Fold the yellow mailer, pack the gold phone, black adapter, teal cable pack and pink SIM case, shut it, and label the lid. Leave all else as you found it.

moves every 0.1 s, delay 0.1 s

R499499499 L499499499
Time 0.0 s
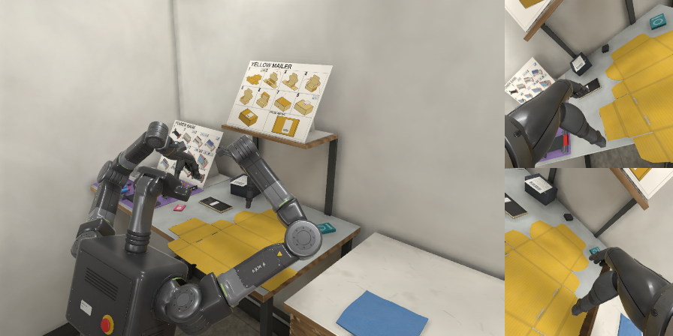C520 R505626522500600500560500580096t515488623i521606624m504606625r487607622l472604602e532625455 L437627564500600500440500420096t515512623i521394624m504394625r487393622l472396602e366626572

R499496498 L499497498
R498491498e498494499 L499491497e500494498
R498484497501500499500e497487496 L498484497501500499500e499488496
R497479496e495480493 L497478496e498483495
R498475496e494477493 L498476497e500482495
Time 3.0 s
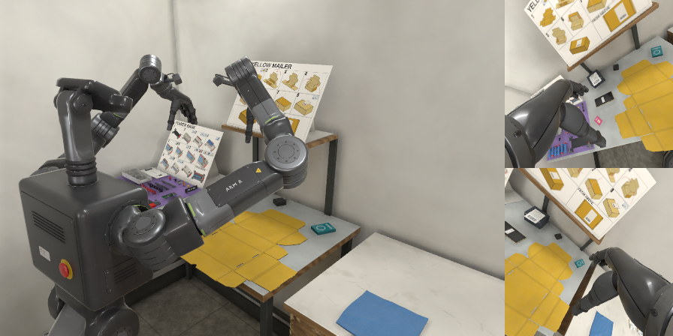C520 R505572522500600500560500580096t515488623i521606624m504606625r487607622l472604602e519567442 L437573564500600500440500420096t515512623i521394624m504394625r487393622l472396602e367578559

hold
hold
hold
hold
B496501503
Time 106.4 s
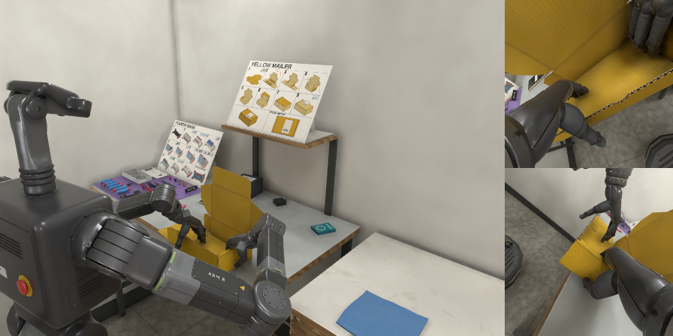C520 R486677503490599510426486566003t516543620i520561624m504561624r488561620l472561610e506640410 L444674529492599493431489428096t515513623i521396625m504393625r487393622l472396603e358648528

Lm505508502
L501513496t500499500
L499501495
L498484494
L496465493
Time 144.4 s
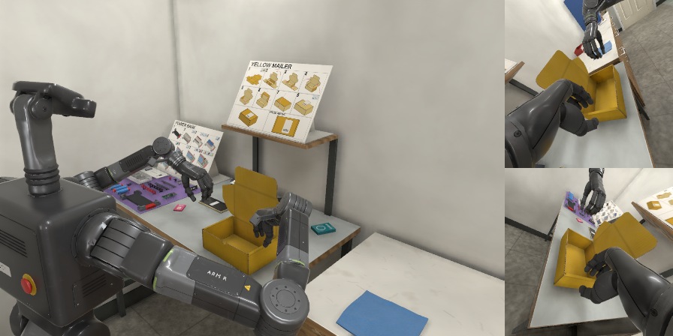C520 R507645492489597522458476587029t515525624i521569626m504569626r488569621l473572609e512623388 L451635545522597491412524540030t515476624i521431625m504431625r487430622l472428609e353624542

L499498500
hold
hold
L498499499
hold
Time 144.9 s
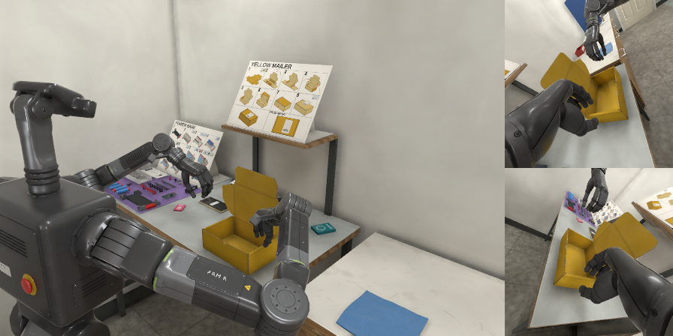C520 R507645492489597522458476587029t515525624i521569626m504569626r488569621l473572609e512623388 L451633545521597490412524540030t515476624i521431625m504431625r487430622l472428609e354623542

B500501494
B500502483
B500503470
B501504459
B501506449
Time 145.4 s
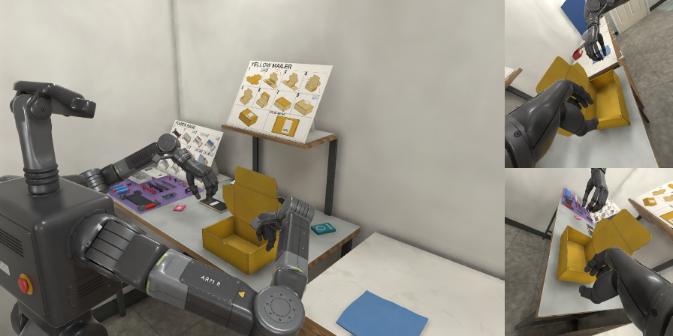C520 R510645485491597522463476590029t515525624i521569626m504569626r488569621l473572609e509623382 L457633542521597489414524545030t515476624i521431625m504431625r487430622l472428609e358623544

B501507439
B501508432
B501508427
B501508421
B502508419
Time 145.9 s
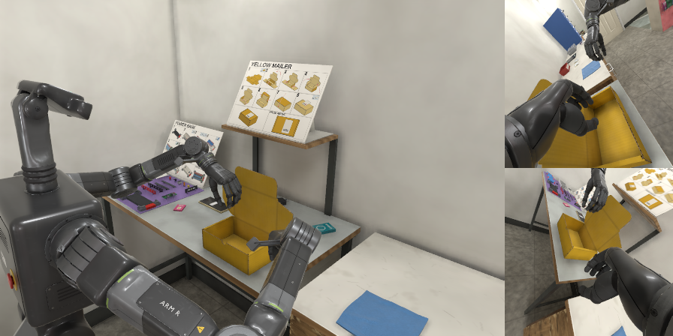C520 R516645456496597524485476596029t515525624i521569626m504569626r488569621l473572609e493623358 L479633524518597484427524565030t515476624i521431625m504431625r487430622l472428609e381623549

B502509420
B502509424
B501508427
B501507434
B501506442
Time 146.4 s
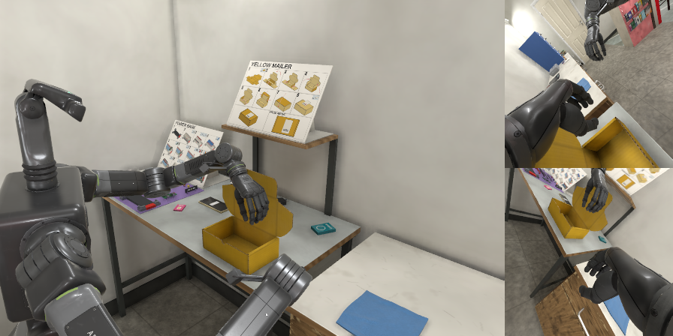C520 R515645422503597524513476596029t515525624i521569626m504569626r488569621l473572609e465623334 L498633497512597480448524582030t515476624i521431625m504431625r487430622l472428609e412623549

B501505451
B500504462
B500503474
B500502485
hold
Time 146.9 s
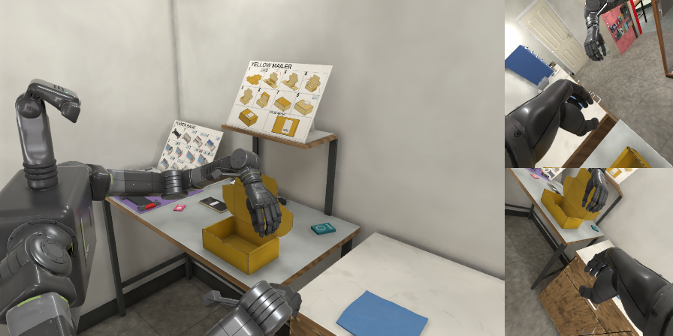C520 R511645404507597523527476593029t515525624i521569626m504569626r488569621l473572609e446623324 L505633481509597479461523589030t515476624i521431625m504431625r487430622l472428609e430623544

hold
hold
hold
L482500517500492501500t500503500i500496500m500497500r500497500l500497500
L466501534500484502500t500509500i500491500m500491500r500491500l500491500
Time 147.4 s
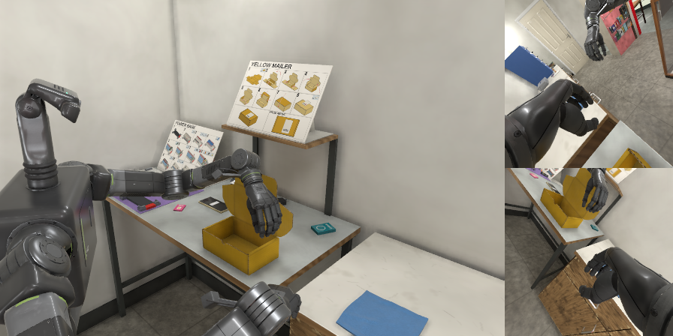C520 R511645404507597523527476593029t515525624i521569626m504569626r488569621l473572609e444623323 L505633481509597478461524589030t515476624i521431625m504431625r487430622l472428609e430623544

L456502546500480502500t500514500i500486500m500486500r500488500l500488500
L455502545500480502500t500517500i500484500m500483500r500486500l500484499
L457502543501480503500t500518500i500483500m500483500r500483500l500485497
L458502541501480504500t500518500i500484500m500483500r500482500l500486495
L458502541500480504500t500514500m500487500r500485499l500489495
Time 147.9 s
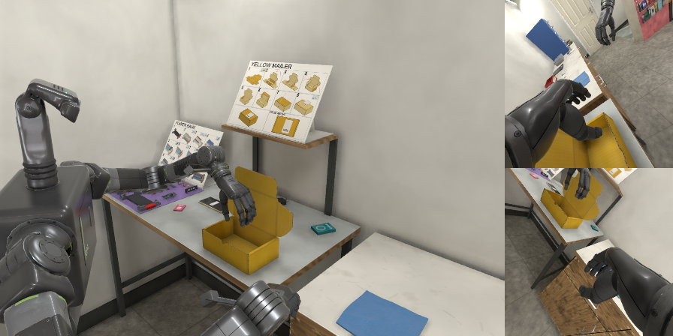C520 R510645404507597523527476593029t515525624i521569626m504569626r488569621l473572609e444623323 L484634502513598483432521570074t515498624i521408626m504408625r487409622l472407608e406626563

L458503543500480503500i500494500l500493497
L459505543500480503500i500496500e433478522
L459509544501480503500
L460513545501480503500
L463517543501481503500
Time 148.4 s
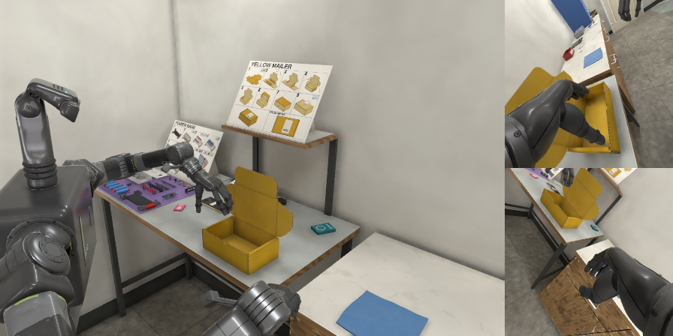C520 R510645404507597523527476593029t515525624i521569626m504569626r488569621l473572609e445623323 L463637524513598488411517542095t515509624i521398626m504398625r487397621l472398604e374617575

L471516536500484503500
L479514527500488502500
L484513523500491502500
L485514524501491501500
L483518533501487502500
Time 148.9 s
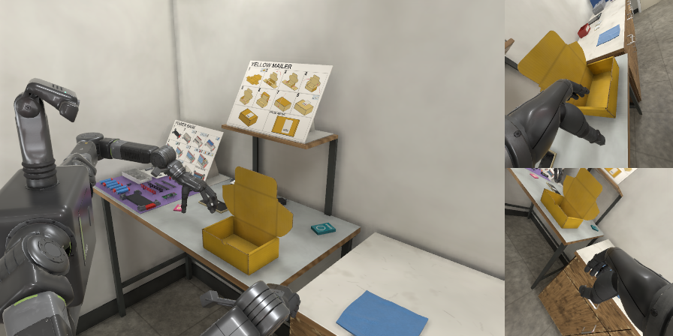C520 R510645404507597523527476593029t515525624i521569626m504569626r488569621l473572609e444623323 L451645540512599491403513520095t514509624i521399626m504398625r487397621l472398604e349597575

L481522542500482503500
L484522550500480503500
L490520553501480502500
L499516554501480503500
L507512554501480503500
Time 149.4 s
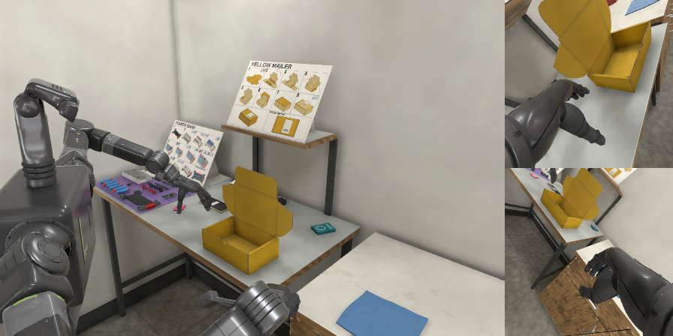C520 R510645404507597523527476593029t515525624i521569626m504569626r488569621l473572609e445623323 L443656563510599495401510489095t515509624i521399626m504398625r487397621l472398604e341585571

L513509556501480503500
L515507556501480503500
L517506556501479503500
L517506556501479502500
L517506556501479502500
